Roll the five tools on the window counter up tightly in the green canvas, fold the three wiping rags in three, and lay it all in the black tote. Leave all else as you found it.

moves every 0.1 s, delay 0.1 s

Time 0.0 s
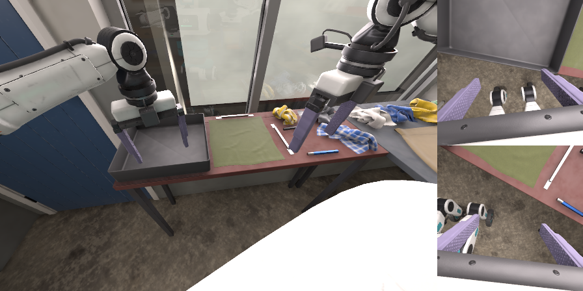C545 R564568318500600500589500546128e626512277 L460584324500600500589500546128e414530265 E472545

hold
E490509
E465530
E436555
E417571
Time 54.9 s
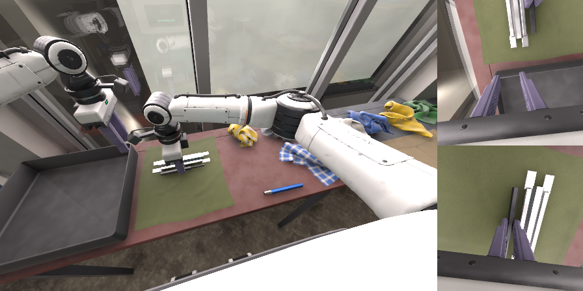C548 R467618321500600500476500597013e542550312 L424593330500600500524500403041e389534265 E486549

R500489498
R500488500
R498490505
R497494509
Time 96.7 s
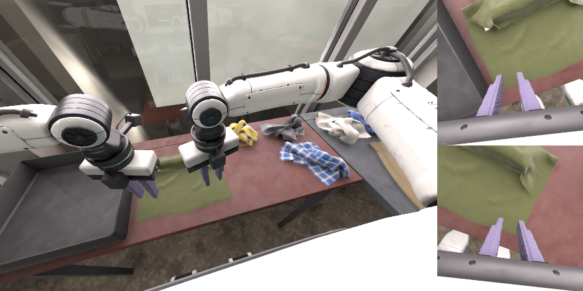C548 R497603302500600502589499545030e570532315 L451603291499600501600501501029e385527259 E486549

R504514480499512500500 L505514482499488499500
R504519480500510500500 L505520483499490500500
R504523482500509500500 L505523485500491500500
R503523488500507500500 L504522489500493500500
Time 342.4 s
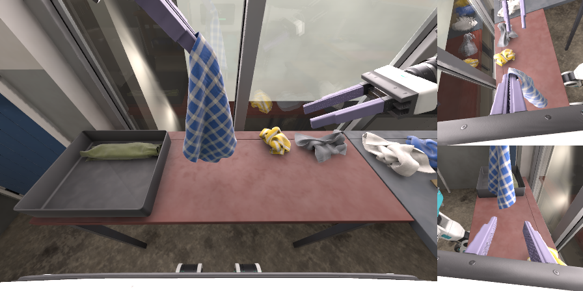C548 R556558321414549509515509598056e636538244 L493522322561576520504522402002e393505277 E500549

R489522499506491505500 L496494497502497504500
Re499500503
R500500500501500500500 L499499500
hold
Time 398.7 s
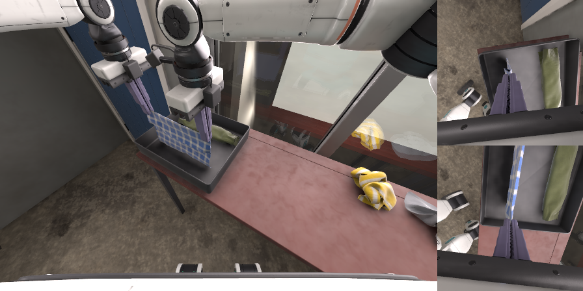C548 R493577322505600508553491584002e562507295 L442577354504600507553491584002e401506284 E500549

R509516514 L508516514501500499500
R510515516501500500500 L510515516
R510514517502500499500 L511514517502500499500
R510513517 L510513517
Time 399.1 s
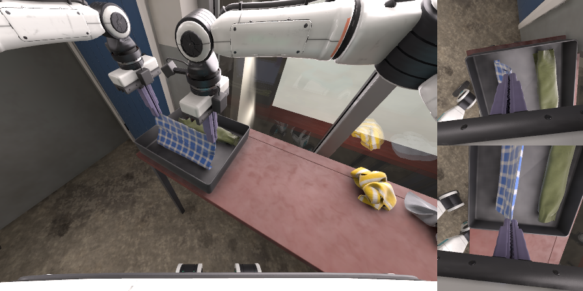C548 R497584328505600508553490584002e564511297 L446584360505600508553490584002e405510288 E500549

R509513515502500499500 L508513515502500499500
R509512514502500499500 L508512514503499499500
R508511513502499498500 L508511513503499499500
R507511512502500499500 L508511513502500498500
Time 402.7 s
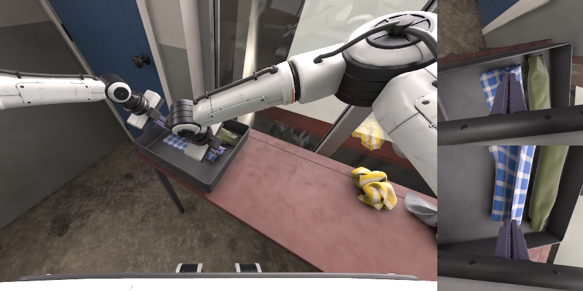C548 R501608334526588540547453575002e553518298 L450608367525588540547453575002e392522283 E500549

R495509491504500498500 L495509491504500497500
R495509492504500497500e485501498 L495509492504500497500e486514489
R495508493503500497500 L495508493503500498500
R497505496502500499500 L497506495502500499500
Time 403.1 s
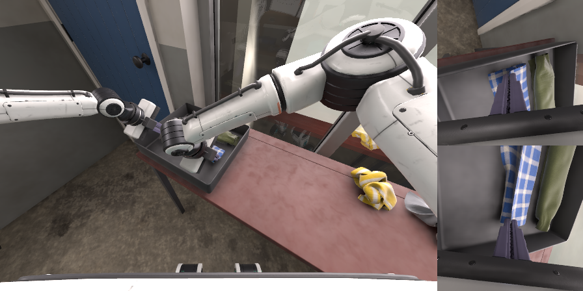C548 R499612331529585545545447572002e547520298 L448612363528585545545447572002e386525279 E500549

R500502498501500500500
L500500500
hold
hold
R500500499 L499501498
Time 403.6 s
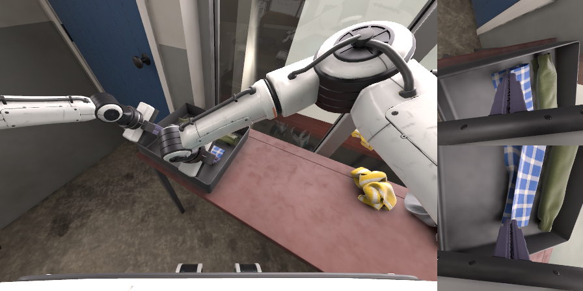C548 R498613330529584546545446571002e545521298 L447613362529584546545446571002e385527277 E500549

R499500499501500499500 L497502496501500499500
R499500498
R499500499501500499510 L498501498501500499510
R501500501501500500506 L500500500501500500507
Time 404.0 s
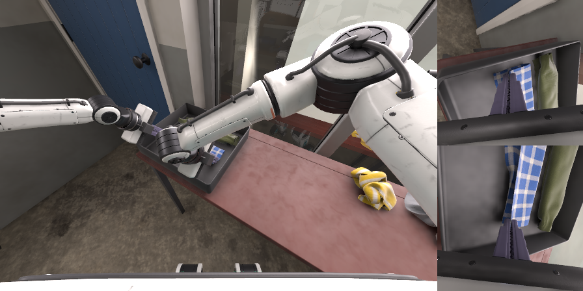C548 R498613329530583547544445571002e544521297 L447613361530583547544445570002e383527276 E500549

R501499501500500500513 L500499501500500500514
R501499501 L501498502500500500500
R501499502
L501499501
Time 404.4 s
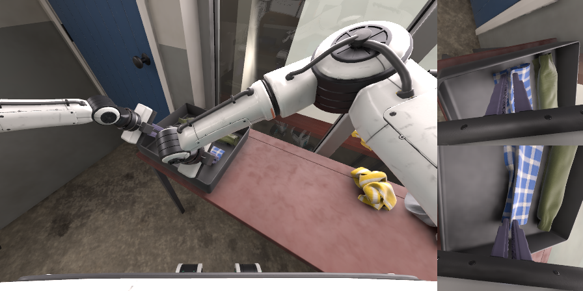C548 R498613330530583547544444570007e544521297 L447613361530583547544444570009e383527276 E500549

hold
hold
hold
R498498497 L499499497
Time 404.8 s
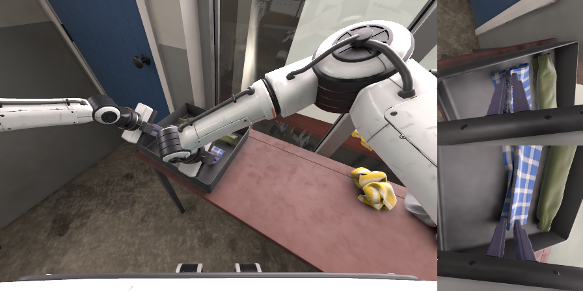C548 R499613330530583547544444570015e544520297 L447613362530583547544444570010e383527276 E500549

R497496495 L497497495
R496494493 L495495493
R495493492 L495494491
R494493491 L495493491
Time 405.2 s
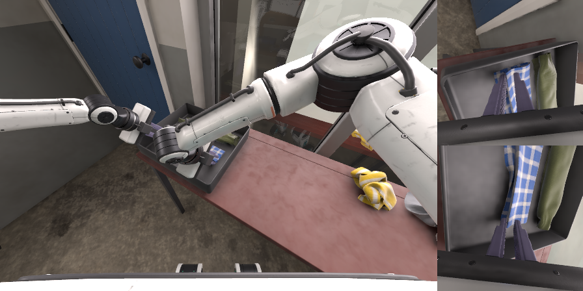C548 R497611328530583547544444570015e544520297 L446612360530583547544444570016e382527274 E500549

R495493491 L495492492
R496492493 L496491493
R497491495 L497491495499500501500
R499488497495500503500 L498488499495500503500
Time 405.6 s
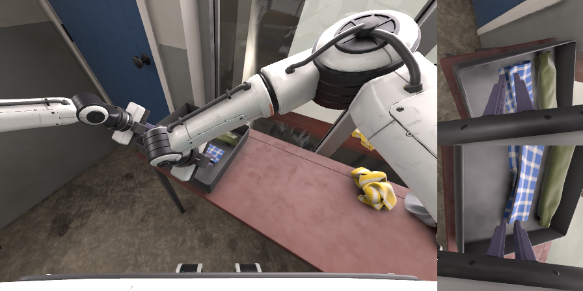C548 R495608325530583547544444570015e542518296 L444608356530583547544444570016e378526270 E500549

R501486500490500506508 L499486501490500506507
R503483502487500508500 L501482503487500508500
R503480502487500508500 L501479505487500508500e525480522
R505476503487500508500e529493501 L501476507487500508500
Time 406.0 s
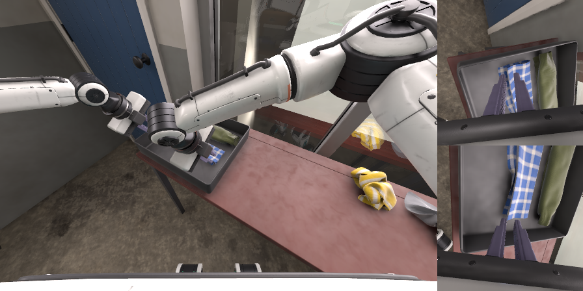C548 R495601324523590536548457576023e551516297 L443602356523590537548457576016e383521274 E500549

R507474505487500508506e528493500 L502473509487500508507
R508472507488500508500 L503471511487500508500
R509472507488500507500 L504471512489500507500
R506482504493500504500 L503482507493500505500
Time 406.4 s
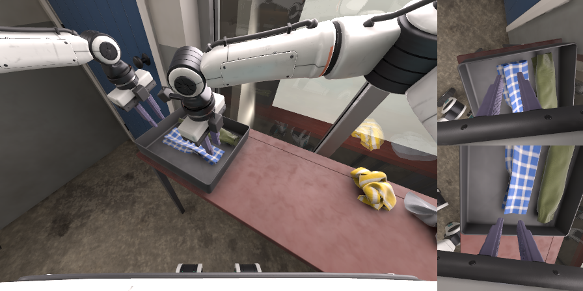C548 R498590326511598518552479583029e563513297 L444590360511598518552479583030e397514285 E500549

hold
R499500500500500500500
L499501501
L500500501
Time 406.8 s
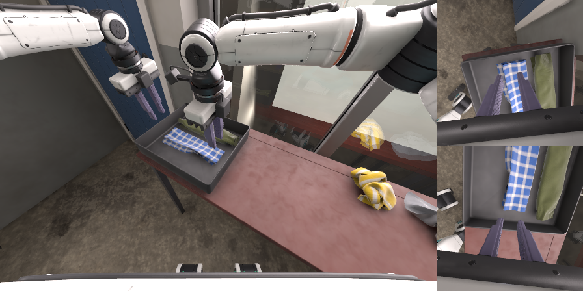C548 R500585327507599512552486584029e567513297 L445586362507599511553486584030e404512288 E500549

hold
hold
B500500497
B500500487
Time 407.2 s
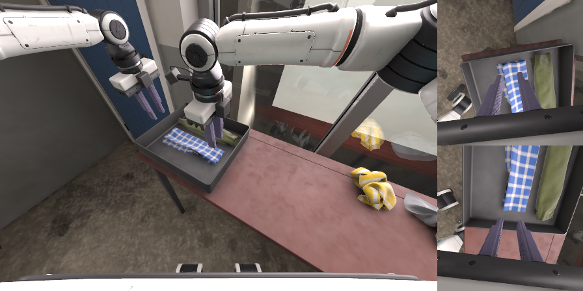C548 R500586327507599512552486584029e566513297 L444586362507599512553486584030e404512288 E500549

B500500473
R501500500 L502500500 B500500459
R502500500 B500500447
L501500501 B500500438
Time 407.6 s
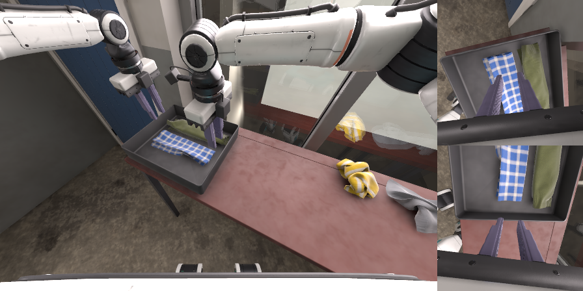C548 R500586327507599512552486584029e565513298 L445586362507599512553486584030e402512286 E500549

L501500501 B500500432
B500500429
R500500500500501500500 B500500428
B500500430
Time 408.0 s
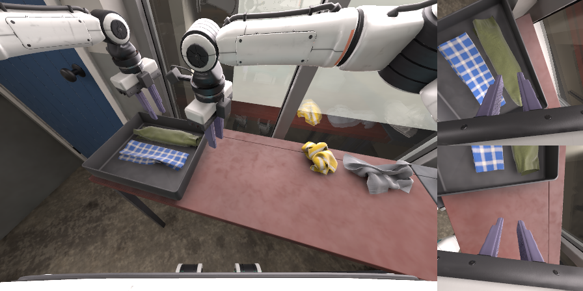C548 R500586327507599512553486584029e564513299 L445586362507599512553486584030e402512286 E500549

B500500436
B500500444
B500500454
B500500466
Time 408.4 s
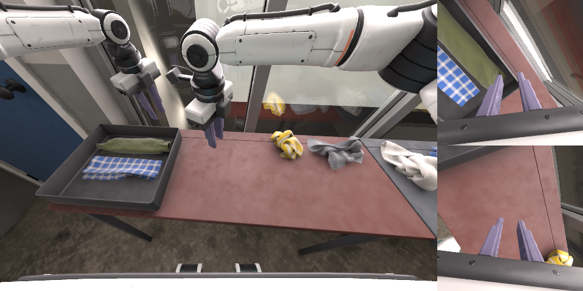C548 R500586327507599512553486584029e565513298 L445586362507599512553487584030e403512287 E500549

L499500499 B500500480
R499500500 L498500499
R498500500500499499500
hold
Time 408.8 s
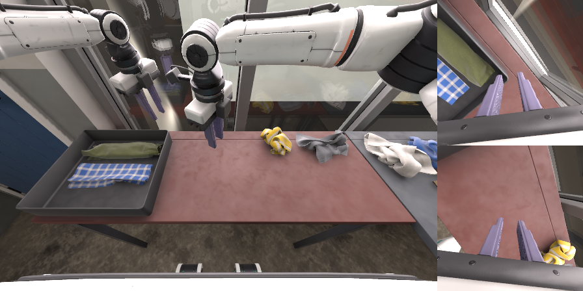C548 R500586327507599512553486584029e567513297 L444586362507599512553486584030e404512289 E500549

R500500500500500500500
L500500500
hold
hold
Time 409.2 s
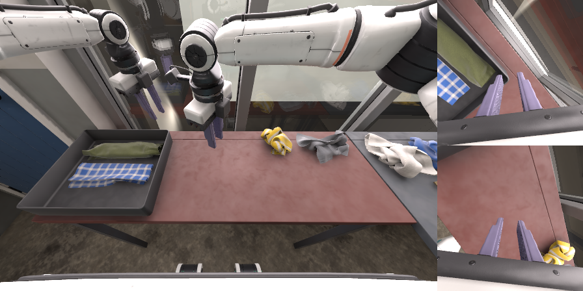C548 R499586327507599512553486584029e566513297 L444586362507599512553486584030e404512288 E500549

R522500498499501500500 L501498496501507501500
R545500497499502501506 L502497491502515501500
R554500497499502502500 L504496489503517501500
R551500497498502501500e549500486 L504496490502517501500
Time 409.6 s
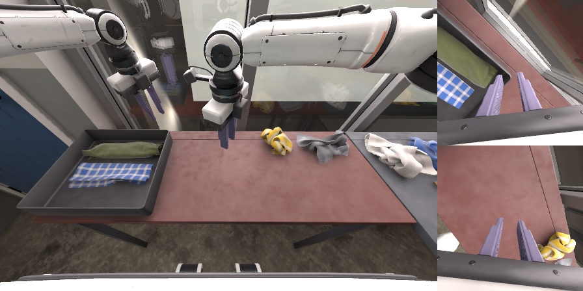C548 R512586326506599511554487583029e576514296 L445585360508599513564485575030e402512287 E500549

R549500497498502500500e543500484 L502496490502517501500
R549500497498502500506e541502482 L502496489502517501503
R548500498498502500500e539504481 L503496489502517501500
R547500498498503500500e536505480 L503496490502517502500
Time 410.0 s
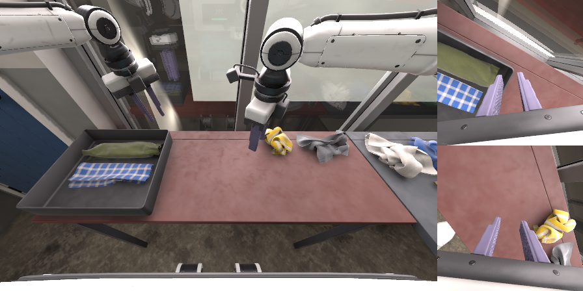C548 R534585325505600509557490582041e596514289 L446583355510598514582484555030e397511284 E500549

R545500499498503500500e533506479 L502497490502517502500
R544500499498502501504e530507478 L502497490502517501500
R543501500498502501500e527507478 L502496490502517501500
R542503500e524506478 L503496490502517501500
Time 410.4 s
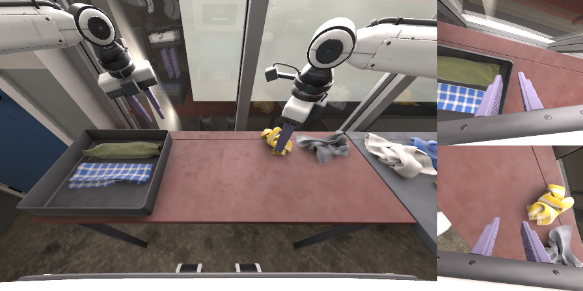C548 R554586324503600506560493580045e612517279 L447582351511598515594484531033e394511281 E500549

R541505500499501500500 L503497490502517501500
R540507500499502500500 L503497489502517501507
R540509501498502500500 L502497489502517501500
R539510501498502501500 L503496490502517501500e495498495
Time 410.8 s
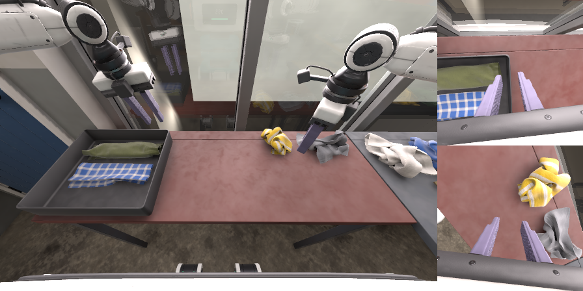C548 R572588324503600504562495578045e622521269 L448580346514598515599485505033e391512279 E500549

R538512502 L503496490502516501500
R538514502499501500500 L503496490502516501500
R536515502499502500500 L502497490502517502500
R535515503499502501505 L502497490502517502500
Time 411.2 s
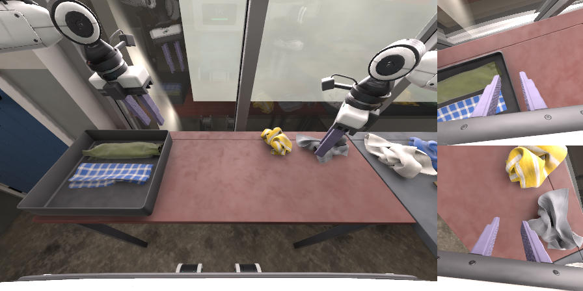C548 R589594325501600501564498577045e628526261 L449578341516598515597487480040e388512276 E500549

R534516503 L503497489502517501500
R531516503499501500500 L503497490502516501500
R519510502 L501498494501510501500
L500499499500503500500
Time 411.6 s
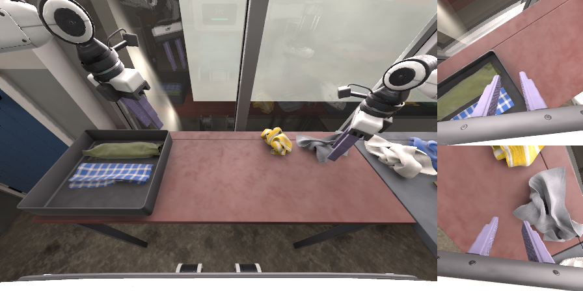C548 R602601326500600500565500576050e631529257 L451577337517598514589491456040e386513275 E500549

hold
hold
R500500500
hold
hold
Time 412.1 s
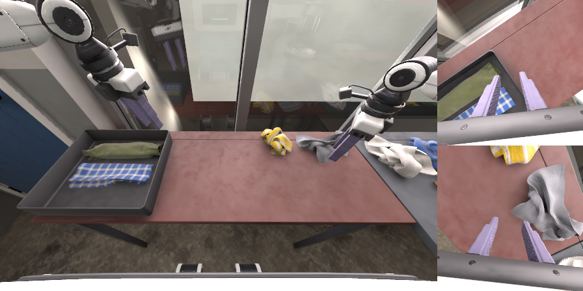C548 R603601326500600500565500576050e631530256 L450577337517598514589490456040e386513274 E500549

R507495503502506500500 L501499498502505498500
R514490506503513500495 L503498496503510496500e493501492
R516489508503515501500e502495494 L503497495504512495500e492502491
R516491509503514501500 L502496496504513496500e491507492
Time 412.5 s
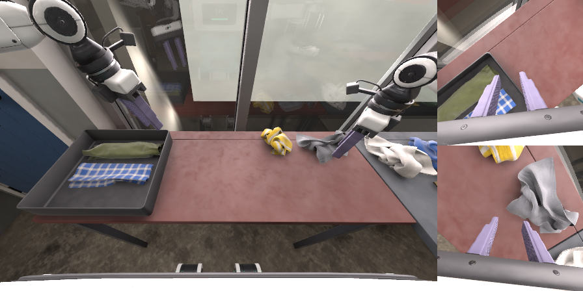C548 R607598327500600503574498567050e632529255 L451576336523596515584488447040e384513273 E500549

R517492510504514500500 L502497496504513496500e492507493
R518494511504514500494 L503498496504512495500
R518496512504514500500 L503497496504512495500
R518498512503514500500 L503497496504512496500
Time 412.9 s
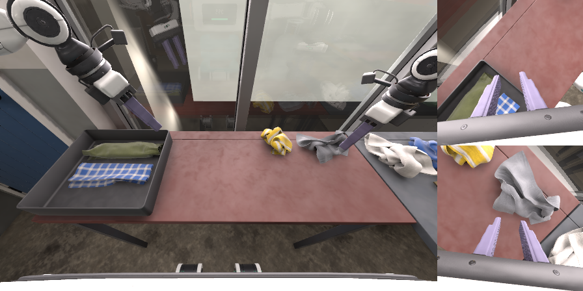C548 R614595332500600508587495550039e632528254 L452575334532593515571487431040e380516269 E500549

R518499513503514500500 L503497496504512496500
R518500514504514500495 L503497496503513495500
R518501516504514500500 L502498495503513495500
R519502518504514501500 L502498496504512495500
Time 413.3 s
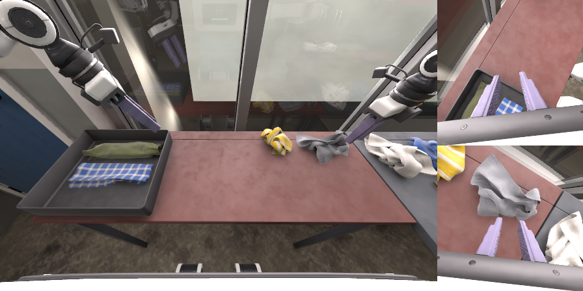C548 R623595338502599513595494530034e632528254 L454574332541590513555487418040e378519267 E500549

R520503519504514501500 L503497496504512495500
R520504519504514501495 L503497496504512496504
R520505521505514501500 L503497496504512496500
R519506520504513500500 L502497496503511496500
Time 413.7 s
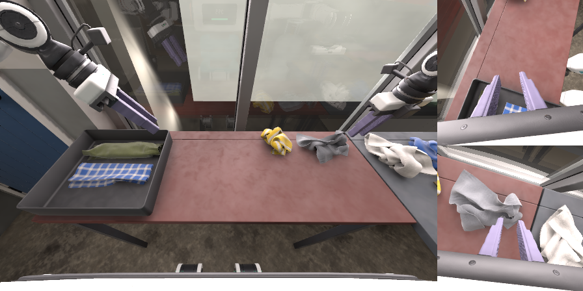C548 R631596346504598518600495508029e630529258 L455573330549586510538489408040e376523265 E500549

R512504513502508500500 L501498498502507497500
L501500499
hold
hold
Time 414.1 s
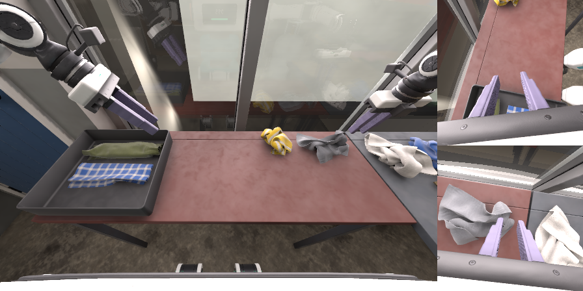C548 R636597351505598520600495498029e628530262 L455572329553584508530490405044e375524264 E500549

hold
hold
R500501501502495498500 L501499499501502497500
R500503502504489496500 L502499498502504495500
R500503503505487496500e506501489 L502499497502504493500
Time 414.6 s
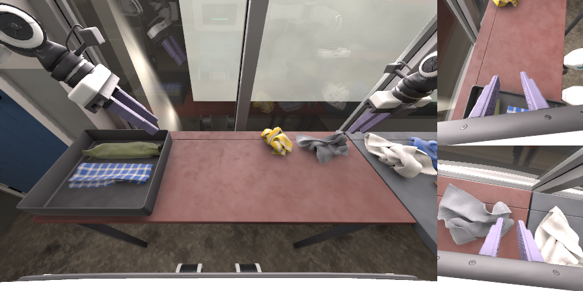C548 R636598351506597521600494501029e628530261 L456572329555583508529490405044e375525264 E500549

R501503503505487496500 L502499497502504493500
R501503503504487496500 L503499497503504493500
R501504502504487496500 L503499498503504493500
R500503503505487496500 L503498498503504493500
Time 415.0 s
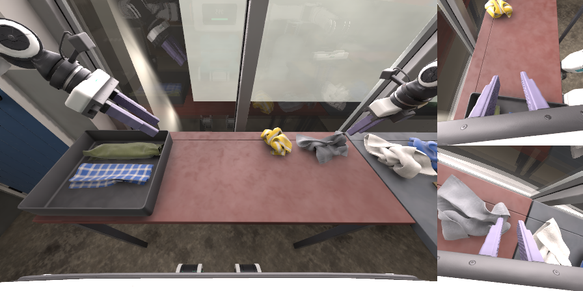C548 R636600352507595529597487520029e631531257 L457572328563577507521491403044e373528261 E500549

R501503503505487496500 L502498498503504493500
R501503503504488496500 L502499497502504493500
R500503502504488496500 L502499498502504493500
R500503502505487496500 L502499498502504493500
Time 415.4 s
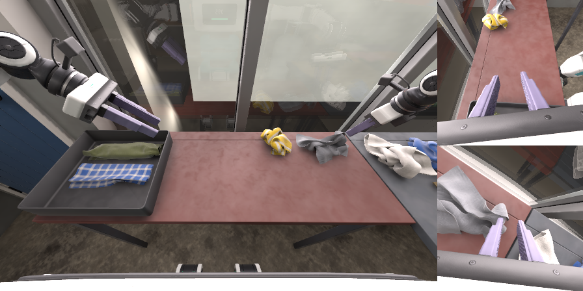C548 R636601353507593537590479537029e632533253 L458571327572569505514493401044e371531259 E500549

R501504503505487496500 L502498497503504493500
R501503503504487496500 L503499497503504494500
R500503503504487496500 L503499498502504494500
R501503503505488496500 L502499498502504493500
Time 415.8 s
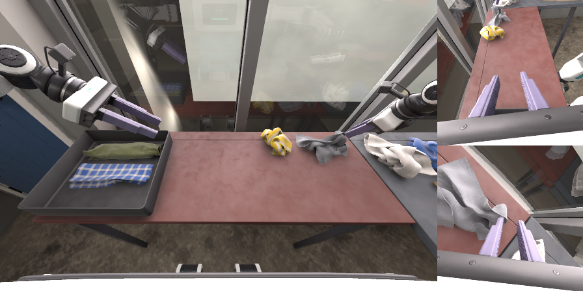C548 R636602355504590544580470553029e634534250 L459571326579562503507496400044e370533258 E500549

R501503503505488497500 L502499497503505493500
R500503502504487497500 L503499497503504493500
R501503502504488496500 L503499498502504494500
R501502502503493497500 L501499499501502496500
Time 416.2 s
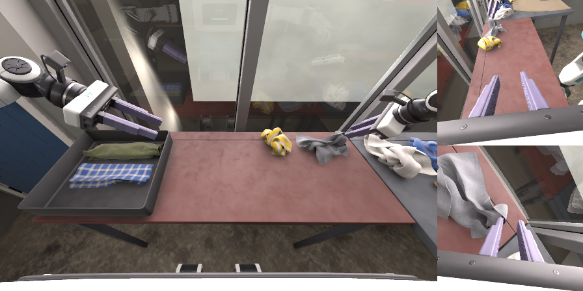C548 R637604356500586551566462565029e635536247 L460570325585553500501499400044e370536257 E500549

hold
hold
hold
R500504503
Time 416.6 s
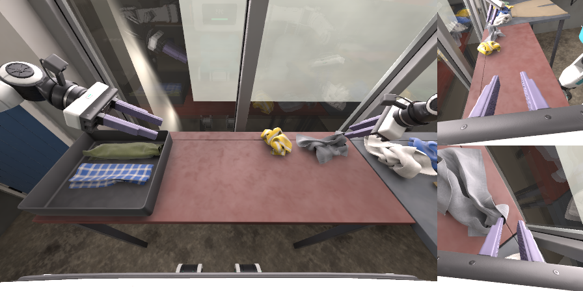C548 R637604356499585553561459568029e635536246 L460570324587550499499500400044e370537257 E500549

R500508506
R500510507
R500509507
R500509506e497498508 Le499500500
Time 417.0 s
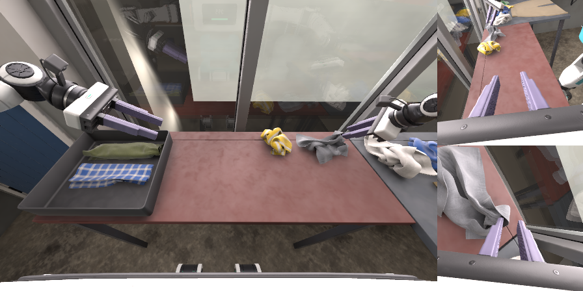C548 R637607358499585553561459568029e634537249 L460570324587550499499500400044e370537257 E500549

R500508506
R501508506
R500509505
R500508505
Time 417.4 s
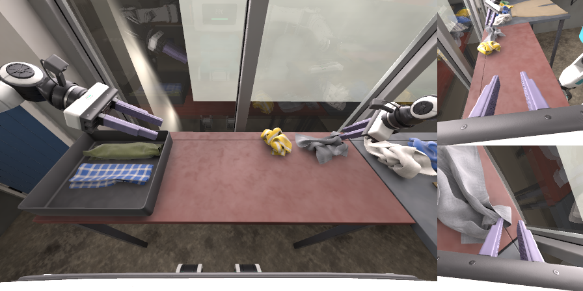C548 R637611361499585553561459568029e633537252 L460570324587550499499500400044e370537257 E500549

R500507504
R499506504
R499504502500500500495
R500502501
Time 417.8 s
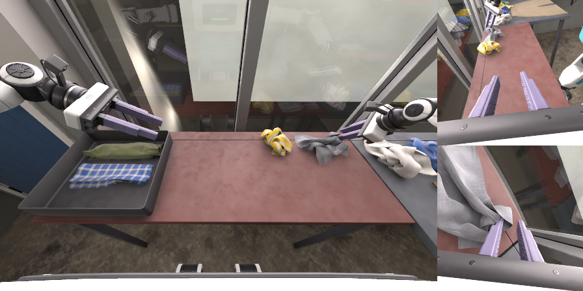C548 R637614363499585553561459568029e632538255 L460570324587550499499500400044e370537257 E500549

R500501500500500500489
R499501499
R498501498500500500483
R499501497
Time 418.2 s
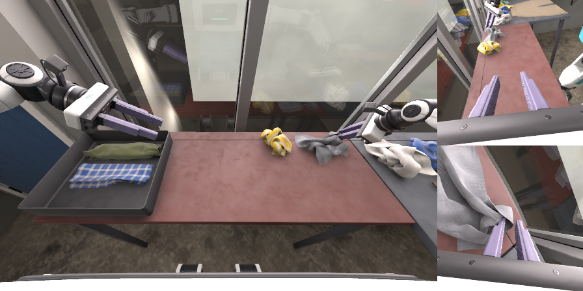C548 R636615363499585553561459568018e632538255 L460570324587550499499500400044e370537257 E500549

R499501498500500500494
R498501498500500500494
R498501498500500500495
hold
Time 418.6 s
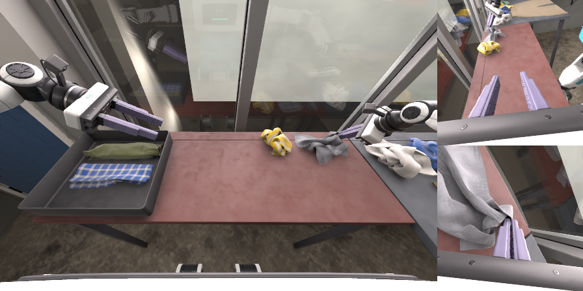C548 R636616362499585553561459568003e632538254 L460570324587550499499500400044e370537257 E500549

hold
hold
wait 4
R499494498
R499487495
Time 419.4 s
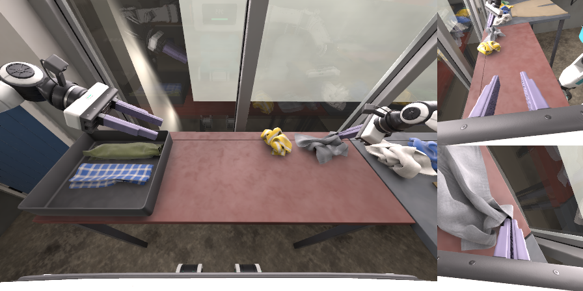C548 R636616361499585553561459568002e632538254 L460570324587550499499500400044e370537257 E500549

R498483493
R497481492499499500500
R495479492497497499500
R494476491496496497500
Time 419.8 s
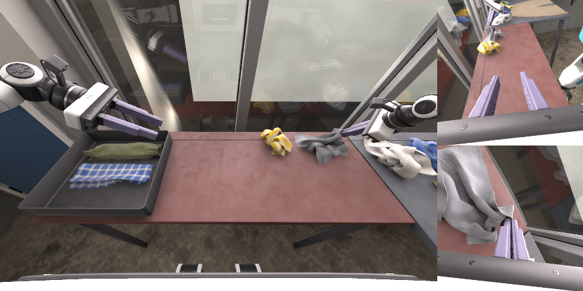C548 R634608358499585552560459569002e634537250 L460570324587550499499500400044e370537257 E500549

R492473490495495496500
R490470490495494496500
R489468489495494496500
R489468489495495496500
